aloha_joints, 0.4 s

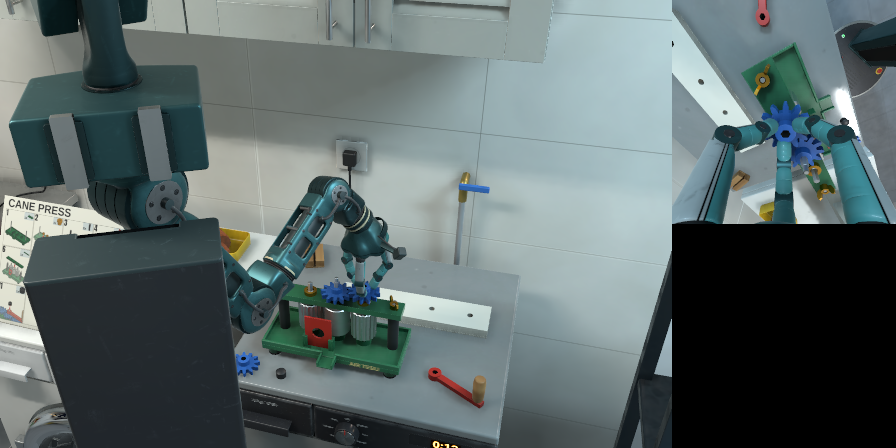R joints 50 23 99 -22 -87 -151, 346 -382 1039, -1 -1 -100, -9 100 -1, 20, tips 0 -17 153, 17 10 153, -16 9 152. Torso joints 828. Base. Camera -782 -109 1929, 83 -16 -54, -20 -98 -2
[0.870, 0.398, 1.727, -0.390, -1.526, -2.634, 0.14, 0.000, -0.017, 0.153, 0.017, 0.010, 0.153, -0.016, 0.009, 0.152, 0.828, 0.000, 0.000, 0.000]

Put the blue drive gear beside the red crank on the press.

[0.876, 0.382, 1.708, -0.366, -1.479, -2.657, 0.03, 0.001, -0.004, 0.147, 0.001, 0.000, 0.145, -0.001, 0.003, 0.145, 0.828, 0.000, 0.000, 0.001]
